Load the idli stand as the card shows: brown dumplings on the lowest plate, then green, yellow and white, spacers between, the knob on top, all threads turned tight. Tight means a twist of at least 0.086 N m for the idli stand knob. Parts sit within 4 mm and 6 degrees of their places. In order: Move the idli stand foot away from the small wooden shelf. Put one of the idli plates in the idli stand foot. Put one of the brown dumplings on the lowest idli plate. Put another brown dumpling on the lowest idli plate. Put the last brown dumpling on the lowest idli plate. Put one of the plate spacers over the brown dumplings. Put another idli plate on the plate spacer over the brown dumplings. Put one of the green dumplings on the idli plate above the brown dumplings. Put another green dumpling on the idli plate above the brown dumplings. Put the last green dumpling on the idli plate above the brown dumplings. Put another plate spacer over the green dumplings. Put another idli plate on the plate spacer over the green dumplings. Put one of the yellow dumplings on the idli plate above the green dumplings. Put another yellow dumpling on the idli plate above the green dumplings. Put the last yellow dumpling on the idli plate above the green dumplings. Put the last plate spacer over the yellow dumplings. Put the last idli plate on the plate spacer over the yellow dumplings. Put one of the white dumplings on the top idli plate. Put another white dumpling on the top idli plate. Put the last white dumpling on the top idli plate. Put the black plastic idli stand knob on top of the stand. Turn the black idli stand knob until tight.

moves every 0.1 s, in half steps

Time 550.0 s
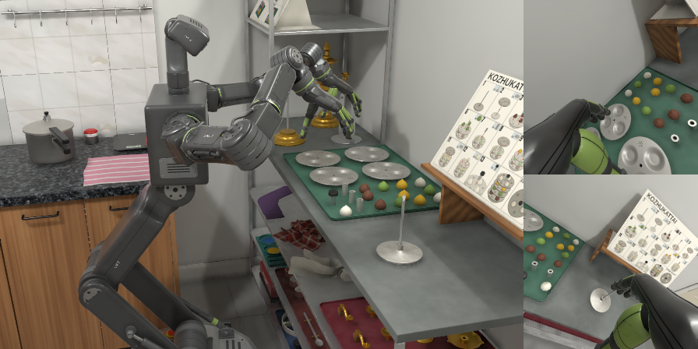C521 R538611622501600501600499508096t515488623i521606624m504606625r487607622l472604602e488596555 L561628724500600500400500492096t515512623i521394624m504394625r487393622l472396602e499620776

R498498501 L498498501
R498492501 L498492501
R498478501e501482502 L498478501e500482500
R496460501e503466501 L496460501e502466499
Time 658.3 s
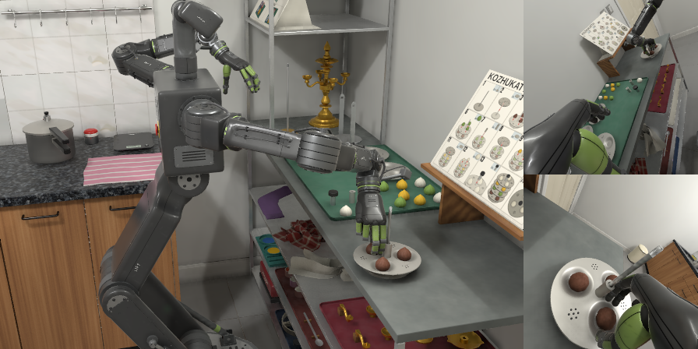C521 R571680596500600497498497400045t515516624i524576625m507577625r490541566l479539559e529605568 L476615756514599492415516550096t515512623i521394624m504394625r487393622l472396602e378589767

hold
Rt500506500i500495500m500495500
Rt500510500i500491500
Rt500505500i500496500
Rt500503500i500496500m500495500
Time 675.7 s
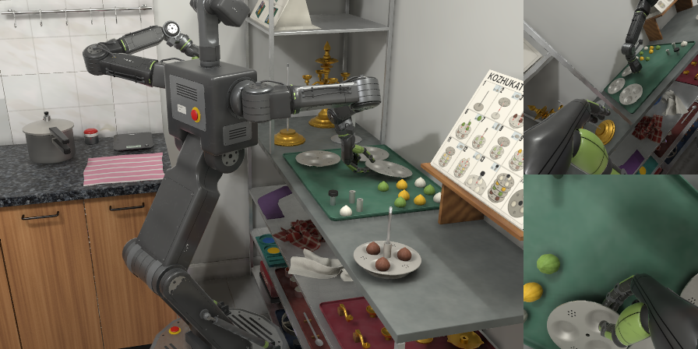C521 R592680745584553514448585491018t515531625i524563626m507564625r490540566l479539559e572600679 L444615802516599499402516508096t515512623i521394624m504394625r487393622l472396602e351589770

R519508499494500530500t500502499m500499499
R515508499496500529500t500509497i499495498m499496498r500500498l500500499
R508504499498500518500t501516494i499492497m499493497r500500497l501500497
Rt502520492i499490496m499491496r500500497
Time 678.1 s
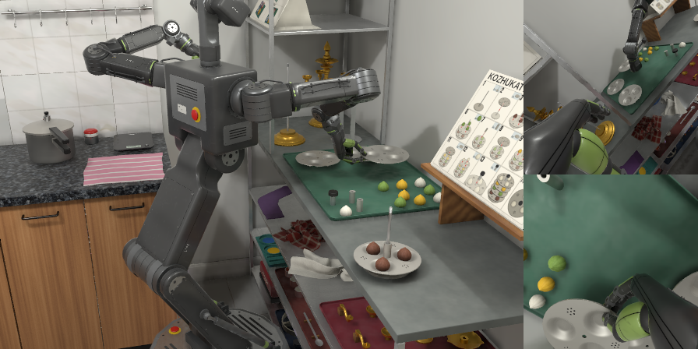C521 R585670744593534513466594495000t516543622i523555624m506556624r490542556l478542551e571594682 L444613801516599498402516509096t515512623i521394624m504394625r487393622l472396602e351589770

R443468503497514499500 L497464475501502497500
R423464511497520499500e479482557 L494456474501496497500
R414464522497520499500e472484571 L495460481499494498500
R418470527497518499500e469490570 L497472486500494500500
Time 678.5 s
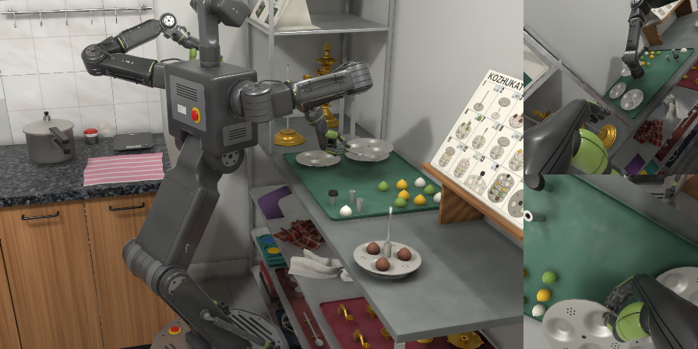C521 R568663747594535501465594497000t516543622i523555624m506556624r490542556l478542551e567591692 L444606797517598499402517507096t515512623i521394624m504394625r487393622l472396602e351589768

R438480524497514499500 L499484492500496500500
R462488517499508498500
R481494507
hold
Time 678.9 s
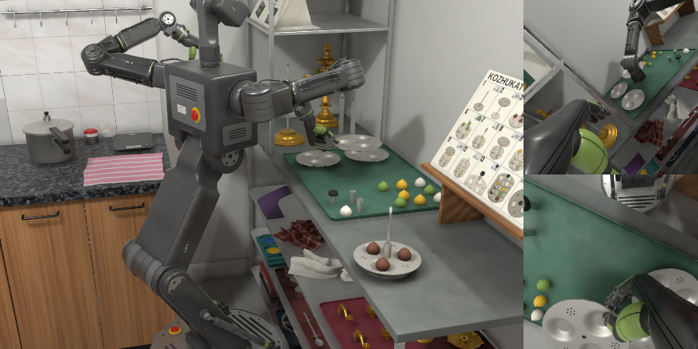C521 R561661750594534495466594498000t516543622i523555624m506556624r490542556l478542551e563591701 L443605797517598499402517506096t515512623i521394624m504394625r487393622l472396602e351588767

hold
R499498496500500500500
R499498498
hold
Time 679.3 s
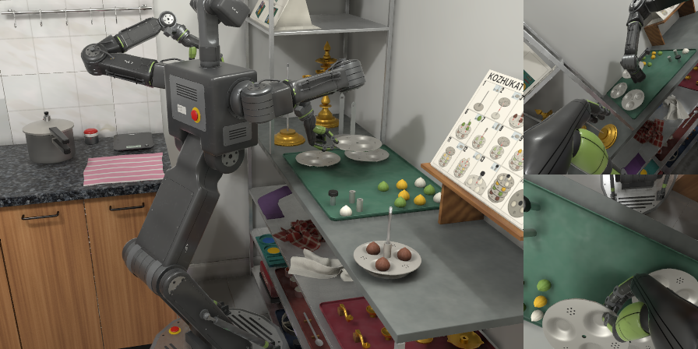C521 R561661750594535495465594498000t516543622i523555624m506556624r490542556l478542551e563591701 L444605797517598499402517506096t515512623i521394624m504394625r487393622l472396602e351588767

hold
L500496496
hold
L500496496
hold
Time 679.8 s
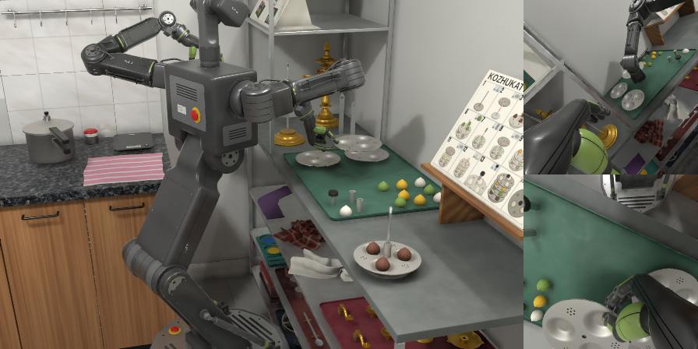C521 R561661750594535495465594498000t516543622i523555624m506556624r490542556l478542551e563591701 L444604797517598499402517506096t515512623i521394624m504394625r487393622l472396602e351588768

hold
hold
B498499497
B493497488
B485493476
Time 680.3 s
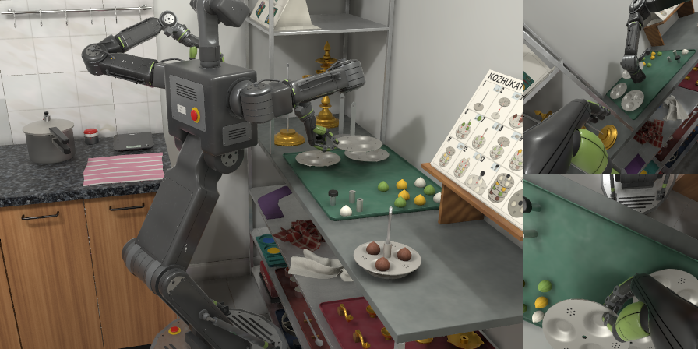C521 R561661749594535495465594498000t516543622i523555624m506556624r490542556l478542551e563591698 L444604797517598499402517506096t515512623i521394624m504394625r487393622l472396602e351588768

B476490463
B468487452
B462485442
B457483433
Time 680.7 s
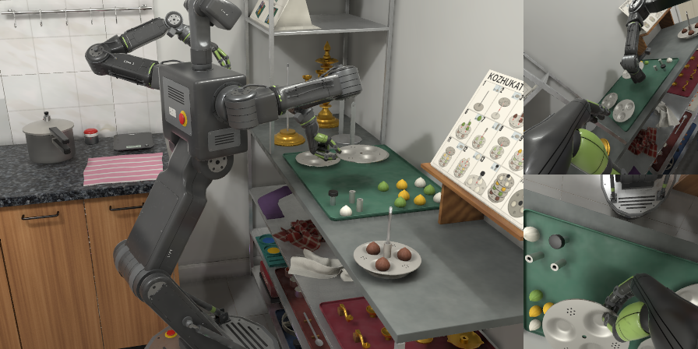C521 R560661720592535481465594503000t516543622i523555624m506556624r490542556l478542551e555591671 L451604784517598497404517520096t515512623i521394624m504394625r487393622l472396602e354589769

B453482427
B450481423
B449481422
B451481424
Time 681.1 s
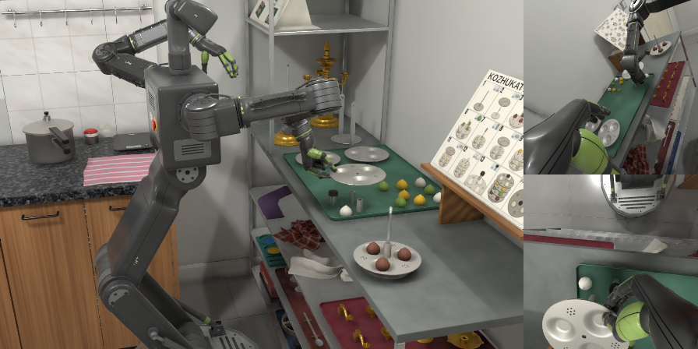C521 R552661683587535464467594510000t516543622i523555624m506556624r490542556l478542551e534591631 L457604766516598493409517539096t515512623i521394624m504394625r487393622l472396602e360589770

B453481427
B457483433
B461485441
B467487450
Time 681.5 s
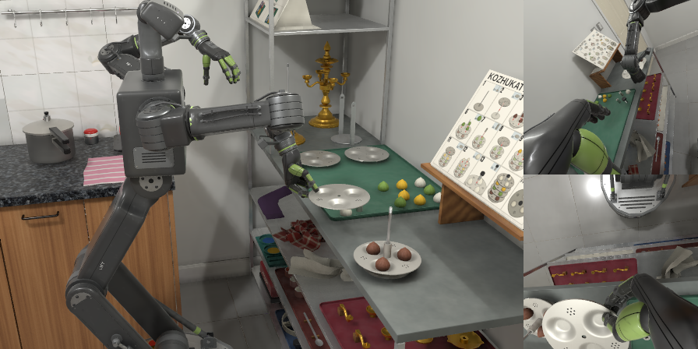C521 R532661640576535445470594517000t516543622i523555624m506556624r490542556l478542551e508591599 L460604744514598490421517559096t515512623i521394624m504394625r487393622l472396602e366588771

B475490461
B483493473
B492496486
B501499492
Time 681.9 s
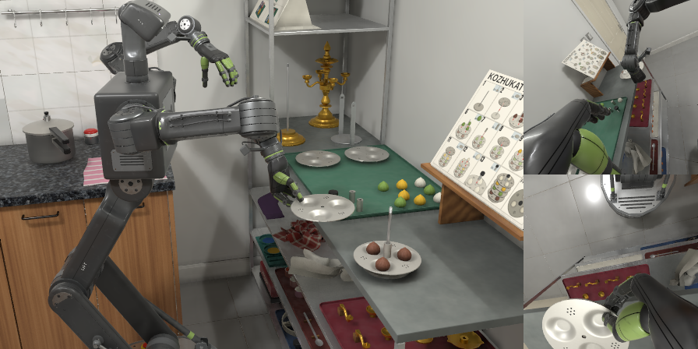C521 R522661627571534439472594520000t516543622i523555625m506556624r490542556l478542551e495591587 L458604736514598489426518565096t515512623i521394624m504394625r487393622l472396602e369588770

B510501486
B519503472
B528503457
B536503445
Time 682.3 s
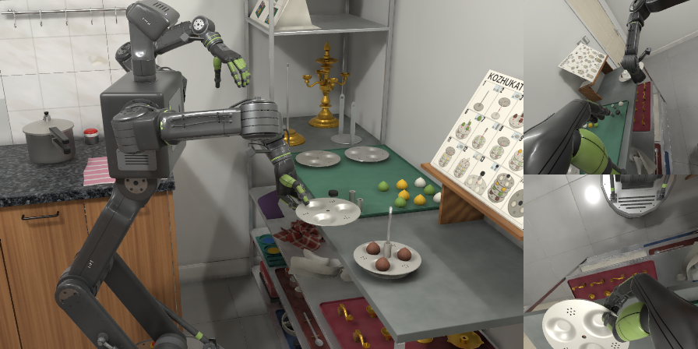C521 R526661621567534435473594521000t516543622i523555624m506556624r490542556l478542551e496591581 L469604734513598488430518569096t515512623i521394624m504394625r487393622l472396602e385588774

B542503436
B545504430
B547503427
B548503426
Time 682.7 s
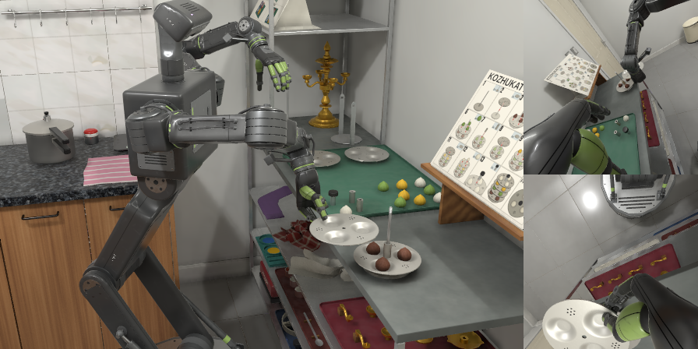C521 R536661599553535423477594526000t516543622i523555624m506556624r490542556l478542551e499591565 L502604721510598486445517582096t515512623i521394624m504394625r487393622l472396602e429588777

B546503429
B541503436
B535503444
B528503456
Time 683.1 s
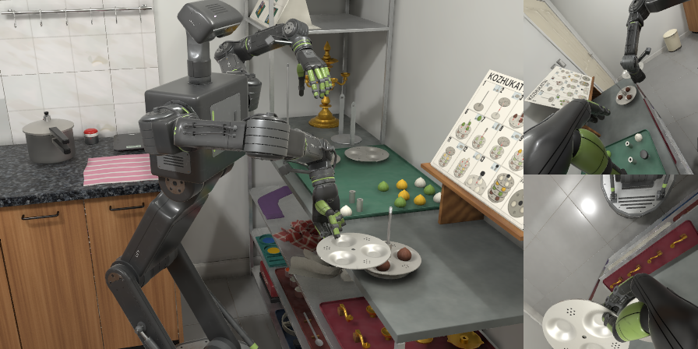C521 R542661574536535414483594530000t516543622i523555624m506556624r490542556l478542551e498591549 L534605700507599484463517591096t515512623i521394624m504394625r487393622l472396602e470588771

B519502470
B510501485
hold
hold
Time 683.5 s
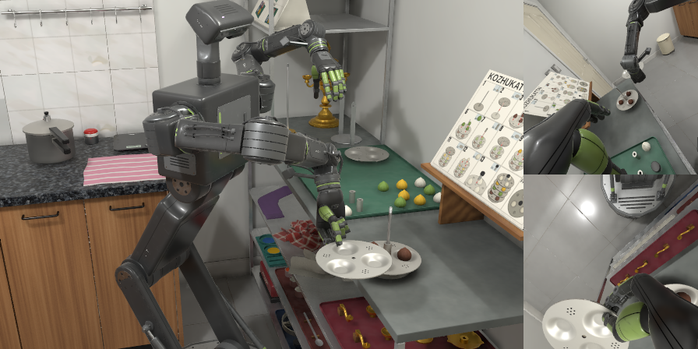C521 R542661565530535411485594532000t516543622i523555624m506556624r490542556l478542551e497591545 L543604691505598484470517594096t515512623i521394624m504394625r487393622l472396602e482589767

hold
hold
hold
hold
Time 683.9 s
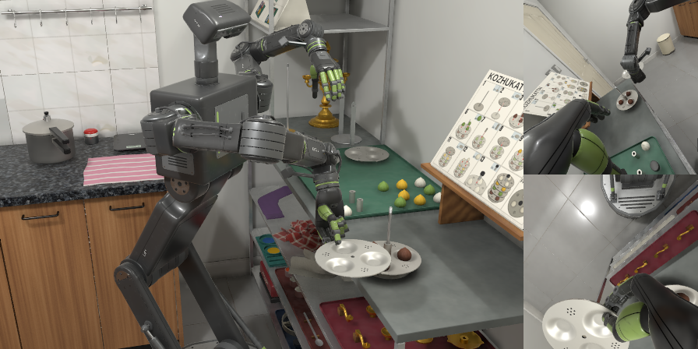C521 R542661565530535411485594531000t516543622i523555625m506556624r490542556l478542551e497591545 L543604692506598483470517594096t515512623i521394624m504394625r487393622l472396602e482588767

hold
hold
R496494501
R495482510500498500500
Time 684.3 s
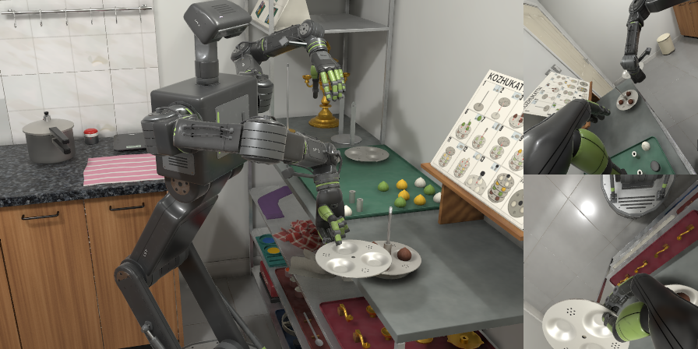C521 R542661565530535411485594532000t516543622i523555625m506556624r490542556l478542551e497591545 L543604691506598483470517594096t515512623i521394624m504394625r487393622l472396602e482588767

R497468525500494500500
R502450544498490501500
R509438561498486501500
R522438573500482500500
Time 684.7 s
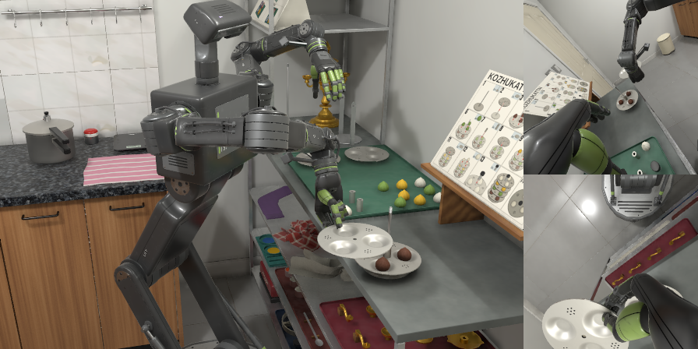C521 R543653572535535413483594531000t516543622i523555625m506556624r490542556l478542551e500586550 L543604691506598484470517594096t515512623i521394624m504394625r487393622l472396602e482588767

R536446576500480500500
R549458577498476501500
R557468576498472501500
R562482571500472500500e533536552
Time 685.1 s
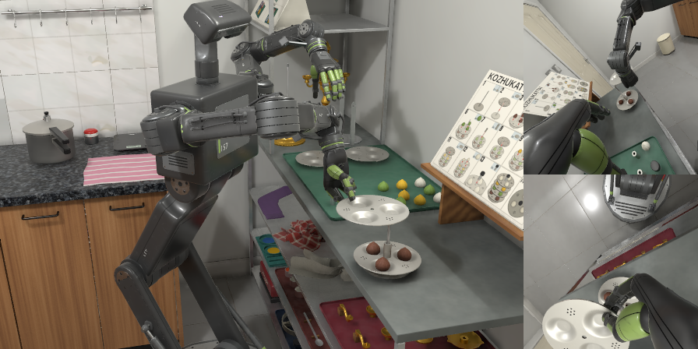C521 R554643592550535421476593527000t516543622i523555624m506556624r490542556l478542551e506583562 L543604692506598483470517594096t515512623i521394624m504394625r487393622l472396602e482588767

R561490562500476500500e532564543
R546496547500482500500e523552536
R531496531499488498500e513524527
R514496514e506508515
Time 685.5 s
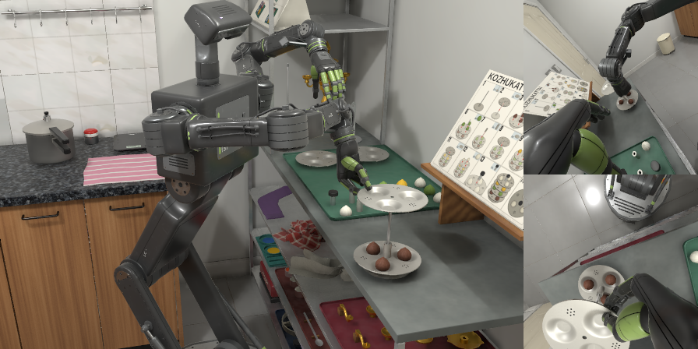C521 R565642602560536429472593524000t516543622i523555624m506556624r490542556l478542551e511593569 L543604692506598484470517594096t515512623i521394624m504394625r487393622l472396602e482589767

R501496504499498498500e502500506
Re501500502
hold
hold
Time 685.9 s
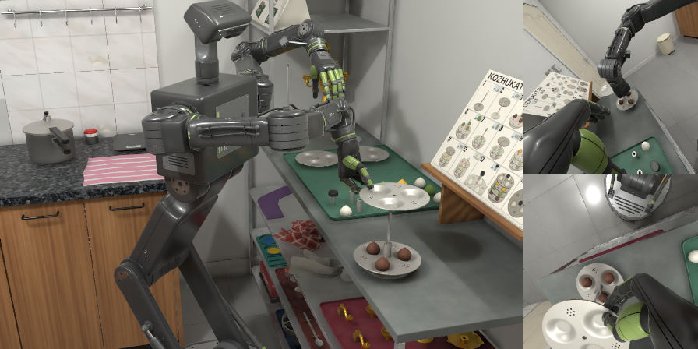C521 R566641603561536429472593523000t516543622i523555625m506556624r490542556l478542551e511593569 L543604691506598483470517594096t515512623i521394624m504394625r487393622l472396602e482588767

Rt502522489r500501499
R495500498
R487506494501504502500
R484514493
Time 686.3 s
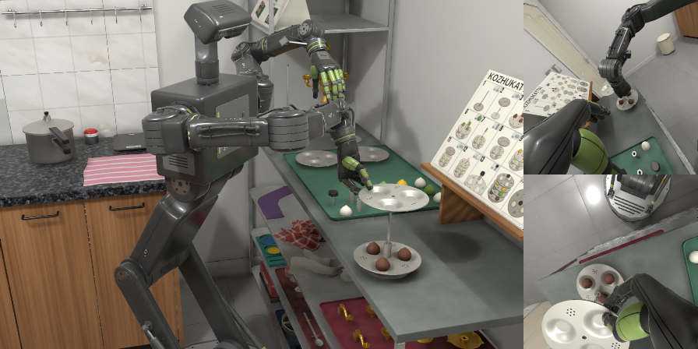C521 R565642603560536429472593524000t516543622i523555624m506556624r490543556l478542551e511593569 L543604692506598483470517594096t515512623i521394624m504394625r487393622l472396602e482588767

R490520495
R497520497
R497518499500500500500e504524505
R498512501e503528503
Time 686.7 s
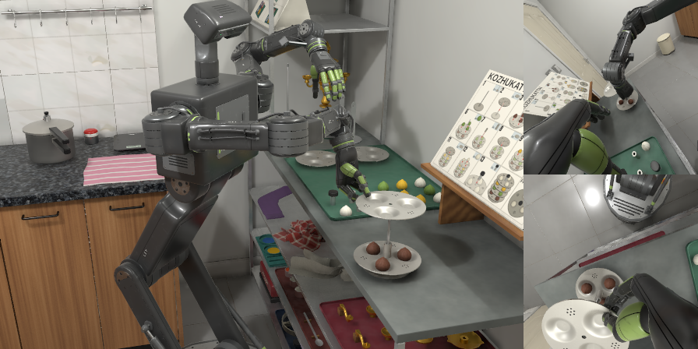C521 R564647602559537428471593524000t516543622i523555624m506556624r490543556l478542551e511597568 L543604692506598483470517594096t515512623i521394624m504394625r487393622l472396602e482588767

R499506498e503524501
R500502496 Le500502500
R500504496
R499502498
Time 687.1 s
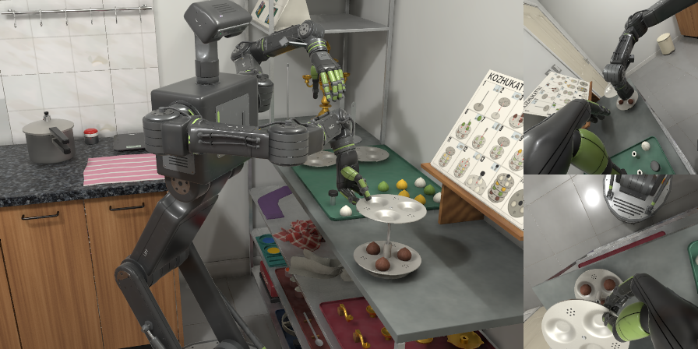C521 R564649602559537428471593524000t516543622i523555625m506556624r490543556l478542551e511601568 L543605691506598484470517594096t515512623i521394624m504394625r487393622l472396602e482588767

R500498500
R501502497
R500504496
R499504496
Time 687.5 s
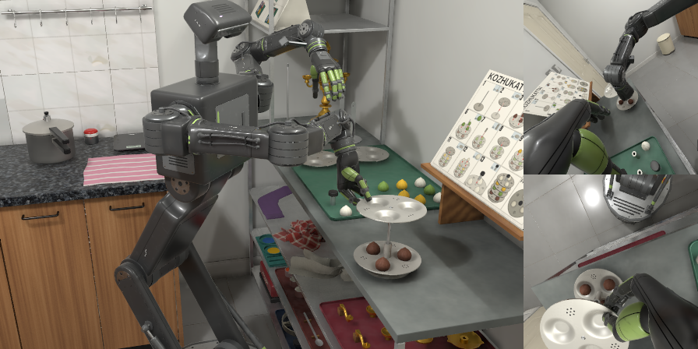C521 R565649602559537428471593524000t516543622i523555625m506556624r490543556l478542551e511601568 L543604692506598483470518594096t515512623i521394624m504394625r487393622l472396602e482588767

R497504499
R496504500
hold
hold
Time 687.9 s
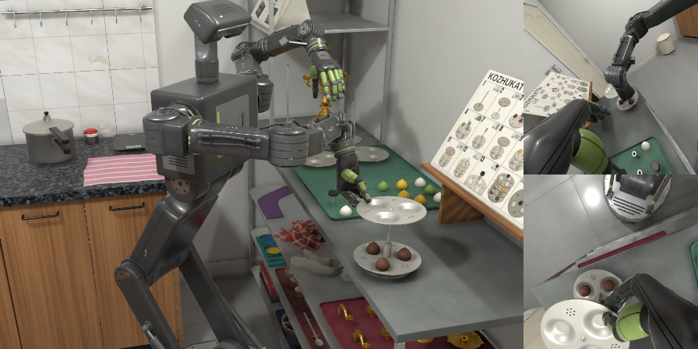C521 R565651602559537428472593524000t516544622i523555625m506556624r490543556l478542551e511602568 L543604692506598483470517594096t515512623i521394624m504394625r487393622l472396602e482588767

hold
hold
R496498500
R496504500
R497510499
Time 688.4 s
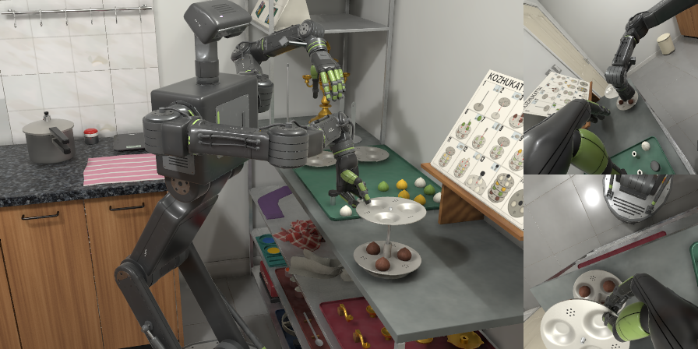C521 R564652602559537428471593524000t516543622i523555625m506556624r490543556l478542551e511602568 L543604692506598483470517594096t515512623i521394624m504394625r487393622l472396602e482588767

hold
R498500501
hold
hold
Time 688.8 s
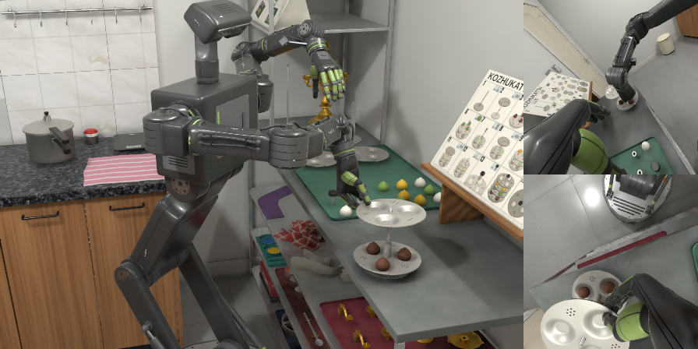C521 R565652602559537428471593524000t516543622i523555625m506556624r490543556l478542551e511603568 L543604692506598483470517594096t515512623i521394624m504394625r487393622l472396602e482588767

R497514499500500500500
R497532499501500502500e498530501
R497548499e496552501
R497560499501498502500e494560502
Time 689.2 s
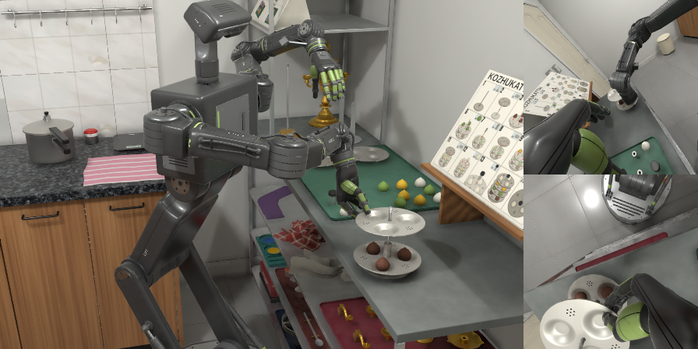C521 R565659602558538428470592525000t516544622i523555625m506556624r490543556l478542551e511609568 L543604692506598483470517594096t515512623i521394624m504394625r487393622l472396602e482588767

R497562499501498504500e493558505
R497552499e494546507
R496540500e493536505
R496528500502498499500t503517492i499491496m499492496e494528502
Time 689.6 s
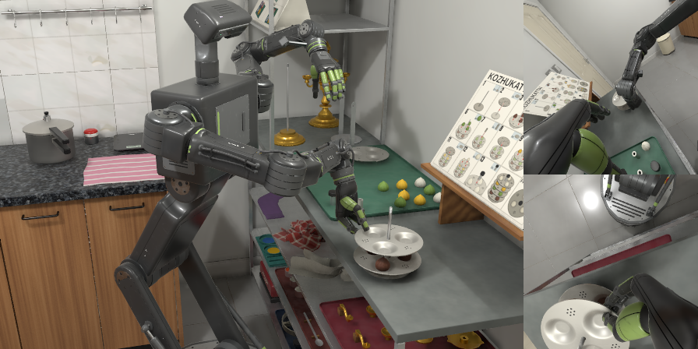C521 R565672602558540429468591526000t516543622i523555625m506556624r490543556l478542551e509619569 L543604692506598483470517594096t515512623i521394624m504394625r487393622l472396602e482588767

R497512499t501506498i500497499m500497499e496516501
R497502499500500500500t500499500i500501500m500501500
Rt500497500i500503500m500503500
Rt500495500i500505500m500506500
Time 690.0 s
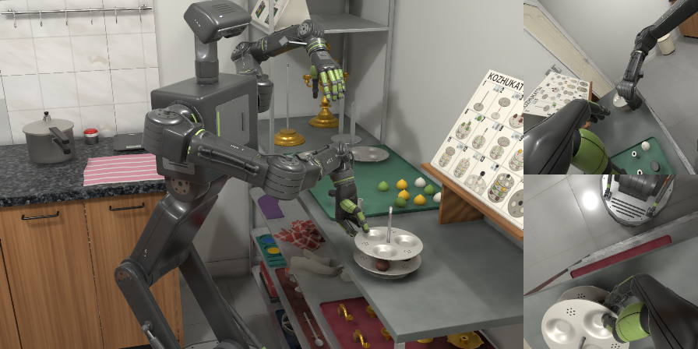C521 R564673602558540430468591526002t516541622i523557625m506558624r490543556l478542551e509621569 L543604692506598483470517594096t515512623i521394624m504394625r487393622l472396602e482588767

Rt499491501i500507500m500507500r500498504l500500503
Rm500504501r500499504l500499503
Rt499494502i500503501r500498507l501498506
Rt500497501m500500501
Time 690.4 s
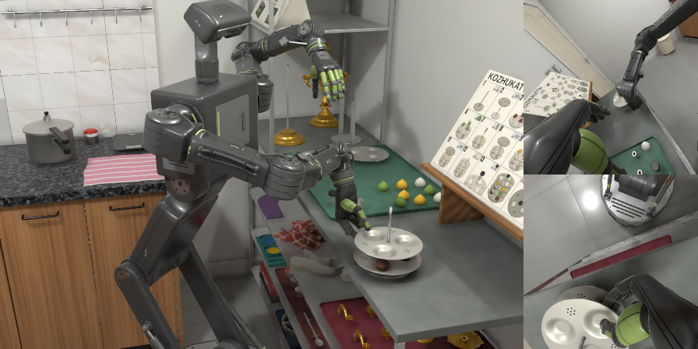C521 R564673602558540430468591526016t515532624i523564625m506563625r490541561l478540556e509621569 L543604692506598483470517594096t515512623i521394624m504394625r487393622l472396602e482588767

Rt500498501r500500504l500500503
Rr500500502l500500502
Rr500500502l500500502
Rr500500502l501499502
hold
Rr500500501 Lr500502500
Li501500500m501500500r500520501l501508504
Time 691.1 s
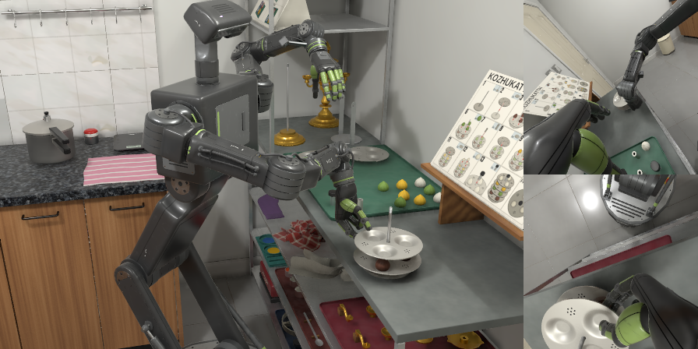C521 R564673602558540430468591526018t515531624i523563626m506563625r490541566l479539560e509621569 L543604692506598483470517594096t515512623i521394624m504394625r487394622l472396602e482588767

Li502500500r501552487l503537506
Li502500500m502500500r502563458l507561486
Lr502543447l506555457
Lr502515460l505527453
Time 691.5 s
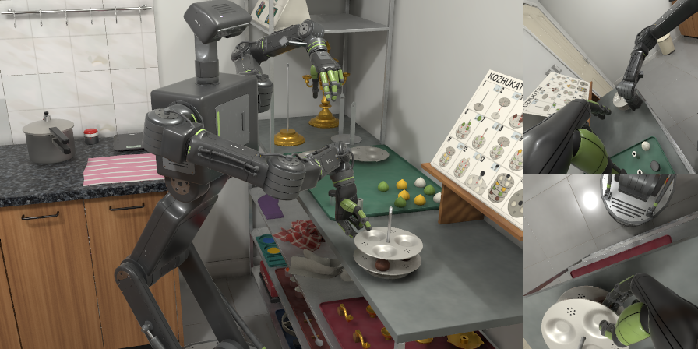C521 R564673602558540430468591526018t515531624i523563626m506563625r490540566l479539560e509621569 L543604692506598483470517594096t515512623i523394624m506394625r489459584l478457590e482588767

Li501500500r501501486
Lr500500498l500499493
R496498501 L500500500t500495501i500507501m500506500r500500497l500500497
R487496511 L507510506t500488501i500515501m500512500
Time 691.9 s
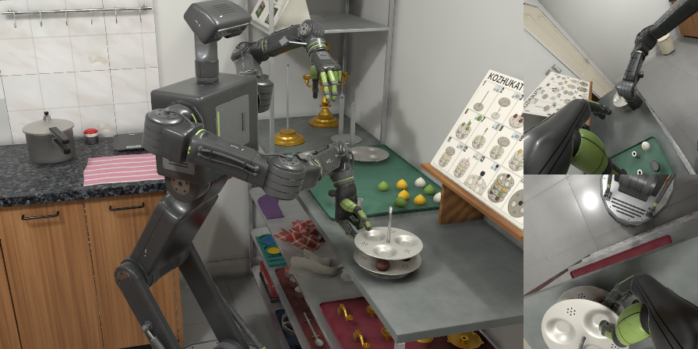C521 R564673602558540429468591526018t515531624i523563626m506563625r490540566l479539560e509621569 L543604692506598483470517594096t515512623i524395624m506394625r490460570l479461562e482588767

R478494526 L517520517503498501500t500488501i500514501m500512500
R471490535 L531536529503494501500t500487500i500511500m500512500
R467484536 L541552540503494501500t500488500i500511500m500512500
R463474521502504499500 L548560546503494501500t500487500i500511500m500512500
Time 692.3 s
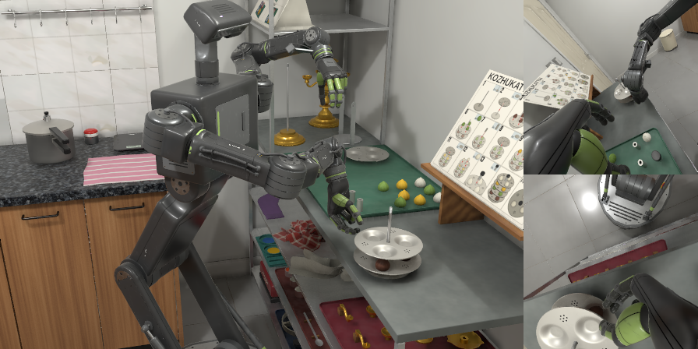C521 R559671608558540430468591526018t515531624i523563626m506563625r490540566l479539560e509622572 L550613698505599485467516593068t515495624i524413626m506411625r490460566l479461560e482590768

R460466496506510498500 L553564548505492502500t500498500i500499500m500503500
R463476454510516498500 L553564548505492502500t500490500i500503500m500504500r500500499l500500499
R470492417513520499500e472486423 L553564548504492500500t500497500i500503500m500505500l501500500
R474500399515522499500e463476411 L551560544506494500500t500496500i500504500m500505500
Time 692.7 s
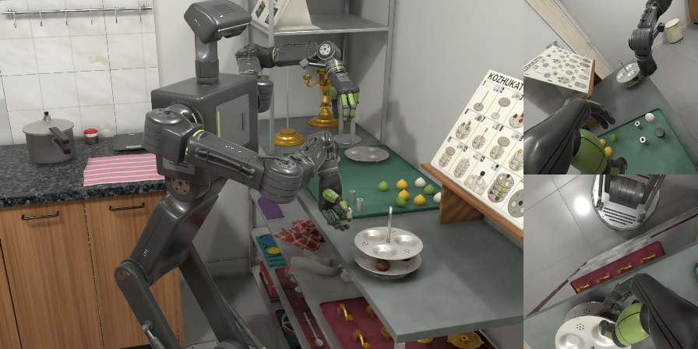C521 R552667603553544427471590533018t515531624i523563626m506563625r490540566l479539560e506621562 L560625707504599487462513592055t515487624i524418626m506417625r490460566l478461559e485591768

R473500397515524499500 L546556542506494500500t500495499i500503499m500503499
R473500397515524499500 L534542532504494500500t501483497i499508499m500508498r500499498l500499498
R473500397515524499500 L521526522t500496500i500503500m500503500r500499500l500499500
R471500398515524499500 L508510510t500505501i500499501m500499501r500500501l500500501
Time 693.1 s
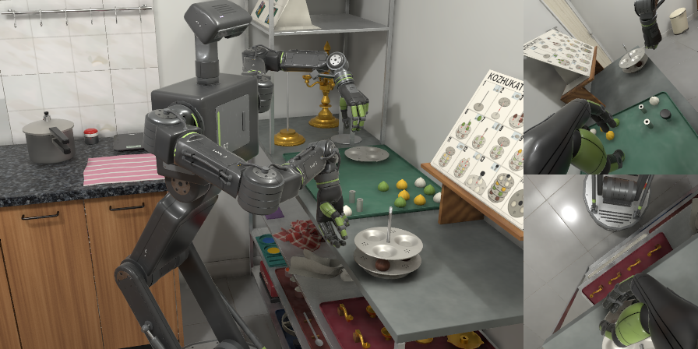C521 R546667581541551425480586547018t515531624i523563626m506563625r490540566l479539560e493619543 L569636715503599490458510590036t516476623i523425625m506425624r490460565l479461558e490592768

R471500398514522497500 L501502502i501496500
R471498398514522497500
R467496399515524499500
R462492401515526499500
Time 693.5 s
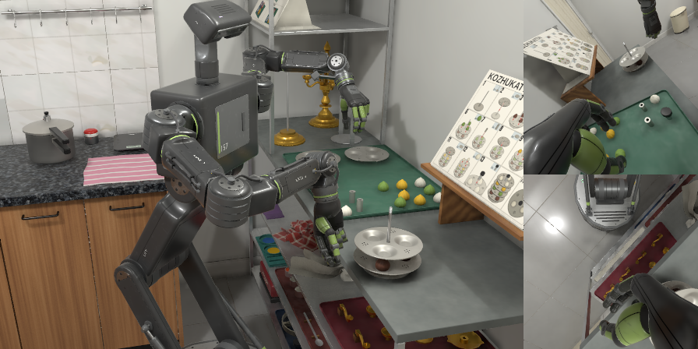C521 R539668557527560425492579560018t515531624i523563626m506563625r490540566l479539560e477618529 L570637716504599491458510590048t515484625i524422625m506422625r490460566l479461560e490592768

R452488405516526498500
R443482413518528497500
R435476420518528497500
R429472433516528498500
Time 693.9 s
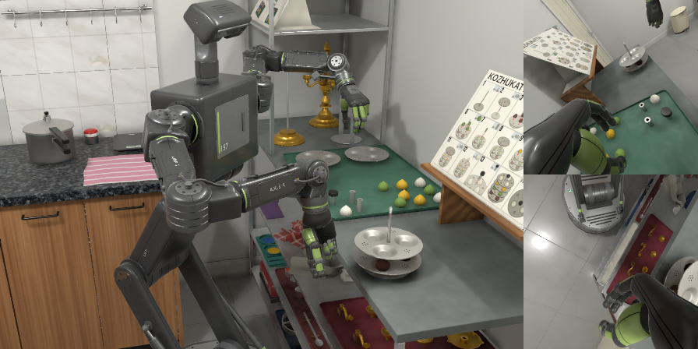C521 R527665538514569429506571571018t515531624i523563626m506563625r490540566l479539560e457616520 L570637716504599491458510590048t515485625i524422625m506422625r490460566l479461560e490592768

R427468445516528498500
R433468460516526498500
R437470471518526497500
R440470478521528498500
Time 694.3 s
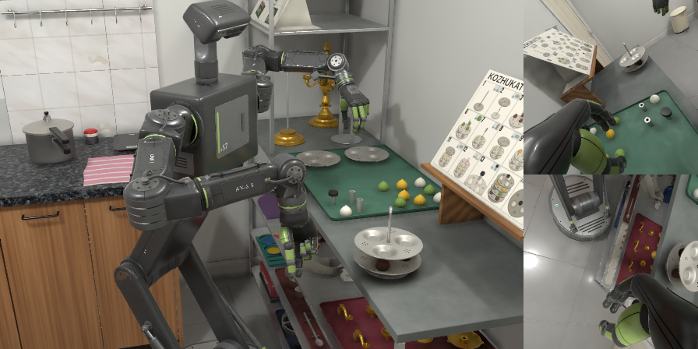C521 R512658529502578437522561576018t515531624i523563626m506563625r490540566l479539560e439612516 L570637716504599491458510590048t515485625i524422625m506422625r490460566l479461560e490592768

R439468481523530498500
R436466484523530498500
R432464490523530498500
R429462495523528498500
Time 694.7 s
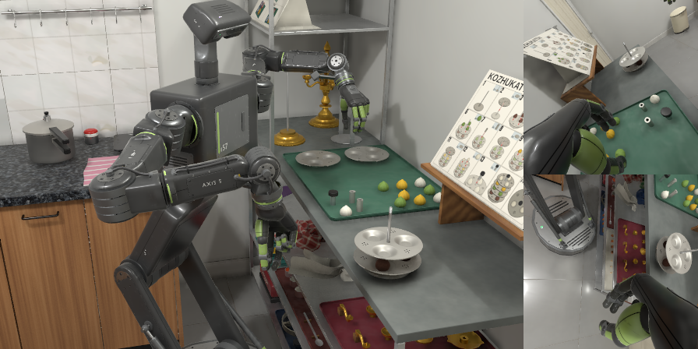C521 R498652526492587452540547579018t515531624i523563626m506563625r490540566l479539560e423608517 L570637716504599491458510590048t515485625i524422625m506422625r490460566l479461560e490592768

R426460497523530498500 L498498501
R423458502522530496500
R421456507522528496500
R422456509521526498500
